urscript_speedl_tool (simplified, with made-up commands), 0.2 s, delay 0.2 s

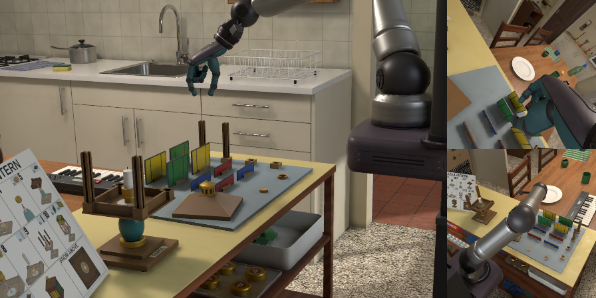R -66 317 1809, -3 100 1, -100 -3 -4, 15, tips 15 26 125, 16 68 125, 6 43 74, -10 40 66, -21 39 60. Base. Camera 1460, -1 26 97, 100 3 0

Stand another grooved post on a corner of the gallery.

speedl(in_tool([-0.225, -0.026, 0.069, 0.00, 0.01, 0.51]), a=5)
rq_move(215)
set_thumb([0.000, 0.000, 0.000])
set_index([0.000, 0.000, 0.000])
set_middle([0.000, 0.000, 0.000])
set_ring([0.000, 0.000, 0.000])
set_little([0.000, 0.000, 0.000])
set_base([0.000, 0.000, 0.00])
